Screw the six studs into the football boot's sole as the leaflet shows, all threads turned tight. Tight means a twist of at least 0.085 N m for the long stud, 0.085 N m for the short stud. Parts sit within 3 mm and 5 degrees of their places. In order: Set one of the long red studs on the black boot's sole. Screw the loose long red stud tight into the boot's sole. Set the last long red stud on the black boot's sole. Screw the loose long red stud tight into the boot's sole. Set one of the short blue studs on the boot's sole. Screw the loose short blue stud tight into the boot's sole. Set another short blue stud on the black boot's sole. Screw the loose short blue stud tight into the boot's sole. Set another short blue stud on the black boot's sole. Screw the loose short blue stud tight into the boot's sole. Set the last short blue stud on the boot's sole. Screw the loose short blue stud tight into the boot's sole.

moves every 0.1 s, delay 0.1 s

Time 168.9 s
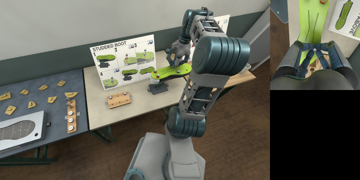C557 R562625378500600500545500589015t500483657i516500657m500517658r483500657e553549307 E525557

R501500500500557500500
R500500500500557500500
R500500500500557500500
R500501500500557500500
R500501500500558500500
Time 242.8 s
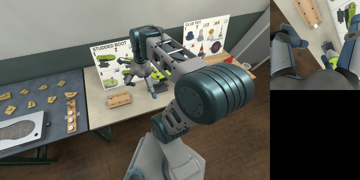C557 R500625341501600500569500573055t500465634i624500638m500540645r376500638e533545281 E525557

R440526503500445501500t500509496m500489487
R443531503500445501500m500490495
R445535502500445502500i499500501m500499497
R451541500500446502500t500504498i495500504m500498497r503500502
R459545498500449501500t500501500i500500501m500499499r500500499
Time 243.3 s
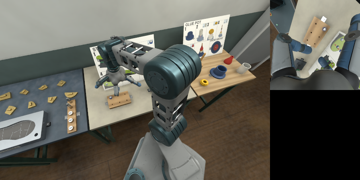C557 R470641342501600499475501597032t500476627i624500638m500527627r376500638e515549296 E525557

R472544498501458501500t500501499i498500502m500496499r501500501
R483539498501468502500i495500505m500495499r505500504
R493530500500481502500
R497521501500493501500t500499501i503500498m500501501r498500499
R499512501m500500502
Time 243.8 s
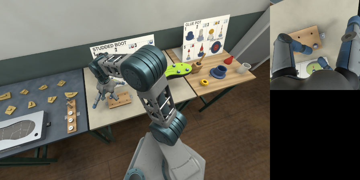C557 R459660340500600499425501566026t500477626i618500644m500523625r381500642e505556302 E525557

hold
hold
hold
hold
R500507500
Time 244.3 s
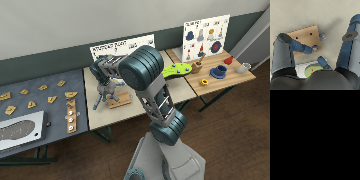C557 R459662340500600500425500567028t500477627i624500638m500523627r376500638e505556303 E525557

R501515500
R500518500
R500516500
R500513500
R501510500
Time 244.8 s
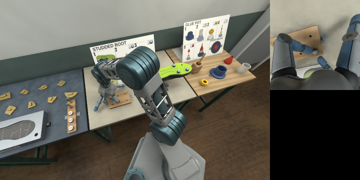C557 R459669340500600500425500567028t500477627i624500638m500523627r376500638e502559305 E525557

R501506500
R500504500
hold
Rm500501501
Rt500504501m500496501
hold
